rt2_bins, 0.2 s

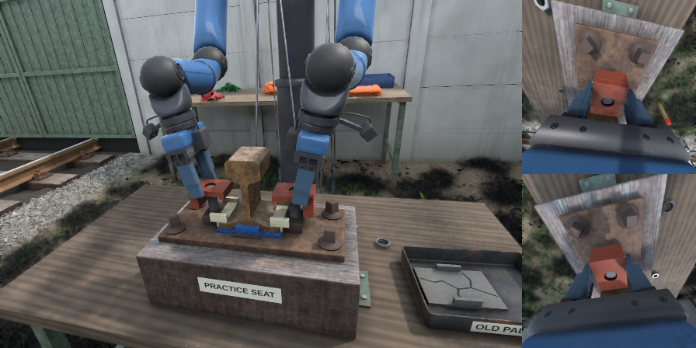R 577 -91 228, 0 21 -98, -100 -1 0, 56. L 573 117 228, 0 -21 -98, 100 1 0, 56. Base. Camera 1072 192 486, -87 -27 -40, -27 96 -7

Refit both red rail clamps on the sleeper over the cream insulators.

0 128 128 110 128 128 128 130 128 128 111 128 128 128 131 128 128 128
